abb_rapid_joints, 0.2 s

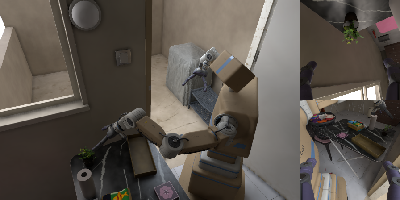R joints 89 52 -28 145 -61 24 -146, 272 -80 1001, 10 88 -47, 99 -13 -3, 126, tips 0 -74 146, 0 74 147. L joints 105 49 -76 69 -67 -27 23, 658 464 900, 73 18 -66, -24 97 0, 126, tips 0 75 146, 0 -74 147. Torso joints 292. Camera 122 1077 1742, 29 -74 -60, -93 -38 1
T_ROB_R: MoveAbsJ [88.9,52.2,-27.9,144.9,-61.3,24.2,-145.7], vmax, fine, tool0;
T_ROB_R: g_MoveTo 126.1;
T_ROB_R: Set_thumb [0.0,-74.4,146.1];
T_ROB_R: Set_index [0.0,73.6,146.7];
T_ROB_L: MoveAbsJ [104.6,48.7,-75.7,69.2,-67.1,-27.2,23.2], vmax, fine, tool0;
T_ROB_L: g_MoveTo 126.1;
T_ROB_L: Set_thumb [0.0,74.5,146.0];
T_ROB_L: Set_index [0.0,-74.1,146.5];
Set_torso [292.1];

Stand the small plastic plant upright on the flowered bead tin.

T_ROB_R: MoveAbsJ [89.2,52.1,-27.7,144.8,-61.3,24.4,-145.4], vmax, fine, tool0;
T_ROB_L: MoveAbsJ [104.6,49.2,-73.2,70.1,-68.4,-28.3,23.0], vmax, fine, tool0;
Set_torso [267.8];
